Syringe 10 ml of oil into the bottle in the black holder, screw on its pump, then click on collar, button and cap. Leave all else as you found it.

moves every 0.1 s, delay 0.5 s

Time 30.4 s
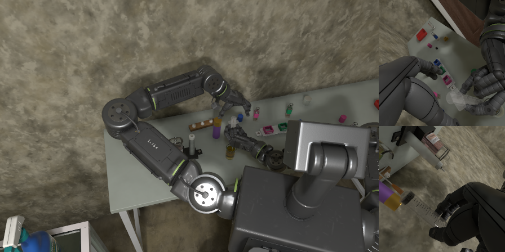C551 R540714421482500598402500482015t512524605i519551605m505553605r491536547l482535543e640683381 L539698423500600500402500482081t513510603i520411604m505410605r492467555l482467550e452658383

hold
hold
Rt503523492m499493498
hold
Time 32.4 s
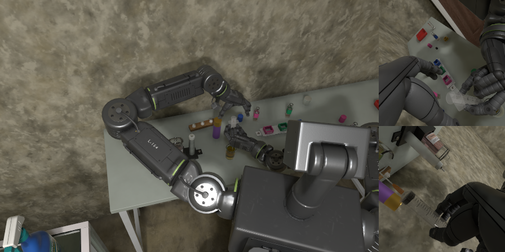C551 R540714421482500598402500482015t512524605i519551605m504553605r491536547l482535543e640683381 L539698423500600500402500482081t513510603i520411604m505410605r492467555l482467550e452658383

hold
hold
hold
hold
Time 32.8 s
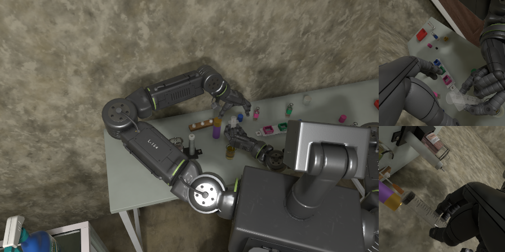C551 R540714421482500598402500482015t512524605i519551605m504553605r491536547l482535543e640683381 L539698423500600500402500482081t513510603i520411604m505410605r492467555l482467550e452658383

hold
hold
hold
hold
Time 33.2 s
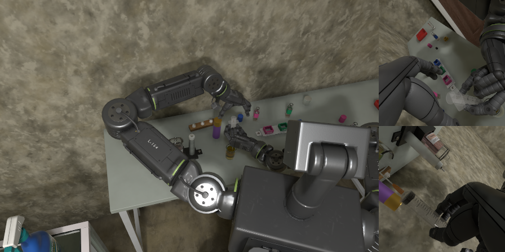C551 R540714421482500598402500482015t512524605i519551605m504553605r491536547l482535543e640683381 L539698423500600500402500482081t513510603i520411604m505410605r492467555l482467550e452658383

hold
hold
hold
hold
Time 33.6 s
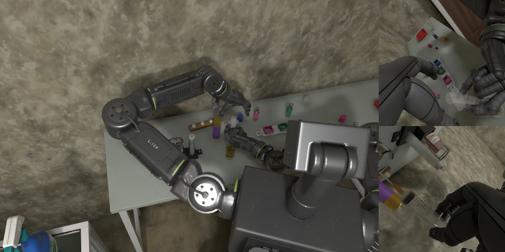C551 R540714421482500598402500482015t512524605i519551605m504553605r491536547l482535543e640683381 L539698423500600500402500482081t513510603i520411604m505410605r492467555l482467550e452658383

hold
hold
hold
hold
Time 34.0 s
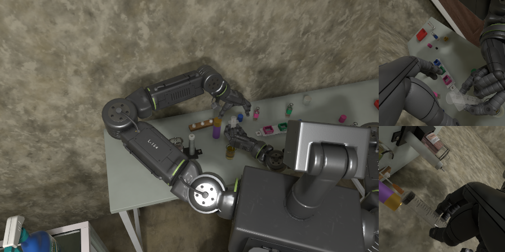C551 R540714421482500598402500482015t512524605i519551605m504553605r491536547l482535543e640683381 L539698423500600500402500482081t513510603i520411604m505410605r492467555l482467550e452658383

hold
Rt502522493
hold
hold
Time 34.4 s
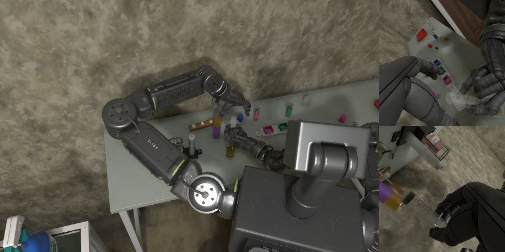C551 R540714421482500598402500482015t512524605i519551605m504553605r491536547l482535543e640683381 L539698423500600500402500482081t513510603i520411604m505410605r492467555l482467550e452658383

hold
Rt504523492
hold
hold
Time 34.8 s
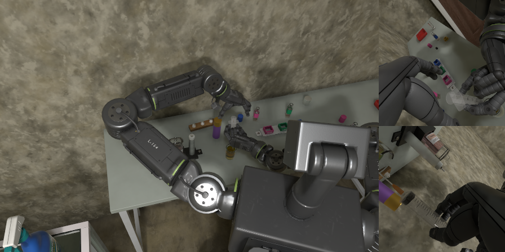C551 R540714421482500598402500482015t511524605i519551605m504553605r491536547l482535543e640683381 L539698423500600500402500482081t513510603i520411604m505410605r492467555l482467550e452658383

hold
hold
hold
hold
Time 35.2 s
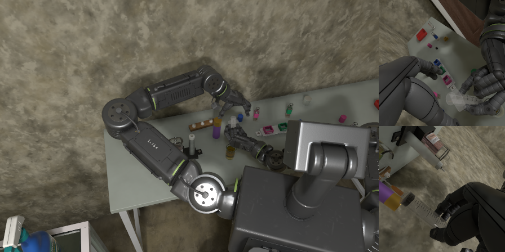C551 R540714421482500598402500482015t510524605i519551605m504553605r491536547l482535543e640683381 L539698423500600500402500482081t513510603i520411604m505410605r492467555l482467550e452658383

hold
hold
hold
hold
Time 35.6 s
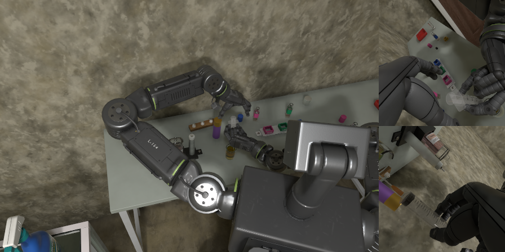C551 R540714421482500598402500482015t511524605i519551605m504553605r491536547l482535543e640683381 L539698423500600500402500482081t513510603i520411604m505410605r492467555l482467550e452658383

hold
hold
hold
hold
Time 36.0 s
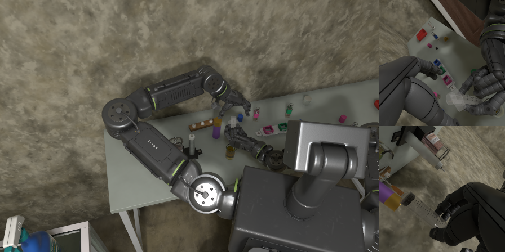C551 R540714421482500598402500482015t511524605i519551605m504553605r491536547l482535543e640683381 L539698423500600500402500482081t513510603i520411604m505410605r492467555l482467550e452658383

hold
hold
hold
hold
